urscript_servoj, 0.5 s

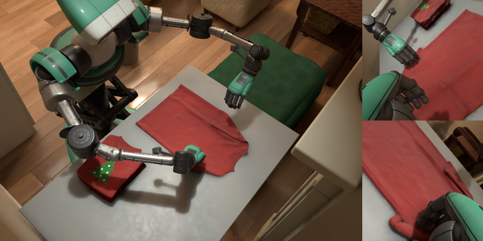R joints 100 27 -83 58 117 -77 -77, 633 -87 799, 5 0 -100, -22 97 -2, 22, tips 15 28 124, 21 65 125, 4 65 125, -12 66 122, -27 68 109. L joints 99 40 -61 63 108 -93 -71, 631 212 904, 7 -1 -100, 9 100 0, 28, tips 15 -26 124, 21 -68 125, 4 -68 125, -12 -68 122, -28 -70 109. Torso joints 126. Base. Camera 912 -602 1952, -30 47 -83, 80 60 5
servoj([1.7443, 0.4732, -1.4483, 1.0175, 2.0423, -1.3512, -1.3432]) # right
rq_move(195) # right
set_thumb([0.015, 0.028, 0.124]) # right
set_index([0.021, 0.065, 0.125]) # right
set_middle([0.004, 0.065, 0.125]) # right
set_ring([-0.012, 0.066, 0.122]) # right
set_little([-0.027, 0.068, 0.109]) # right
servoj([1.7201, 0.6953, -1.0646, 1.0914, 1.8803, -1.6241, -1.2458]) # left
rq_move(182) # left
set_thumb([0.015, -0.026, 0.124]) # left
set_index([0.021, -0.068, 0.125]) # left
set_middle([0.004, -0.068, 0.125]) # left
set_ring([-0.012, -0.068, 0.122]) # left
set_little([-0.028, -0.070, 0.109]) # left
set_torso([0.126])
set_base([0.000, 0.000, 0.0000])

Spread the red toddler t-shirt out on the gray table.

servoj([1.7351, 0.4727, -1.4480, 1.0165, 2.0384, -1.3455, -1.3484]) # right
rq_move(193) # right
set_thumb([0.015, 0.028, 0.125]) # right
set_index([0.021, 0.066, 0.126]) # right
set_middle([0.004, 0.066, 0.125]) # right
set_ring([-0.012, 0.067, 0.122]) # right
servoj([1.7209, 0.6932, -1.0650, 1.0878, 1.8799, -1.6248, -1.2471]) # left
rq_move(181) # left
set_thumb([0.015, -0.025, 0.124]) # left
set_ring([-0.013, -0.068, 0.122]) # left
